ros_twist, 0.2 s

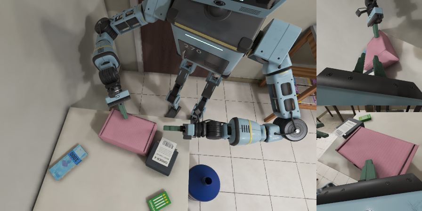R 531 -181 92, 44 65 -62, 83 -56 0, 0. L 493 26 132, 43 -90 -12, -38 -5 -92, 24. Base. Camera 760 120 921, -39 -21 -90, -51 86 2

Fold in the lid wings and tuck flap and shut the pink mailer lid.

right_twist: {linear: {x: 0.002, y: -0.003, z: -0.015}, angular: {x: 0.00, y: 0.00, z: 0.00}}
right_gripper: {position: 0.000}
left_twist: {linear: {x: 0.000, y: 0.000, z: 0.000}, angular: {x: 0.00, y: 0.00, z: 0.00}}
left_gripper: {position: 0.024}
cmd_vel: {linear: {x: 0.000, y: 0.000}, angular: {z: 0.00}}
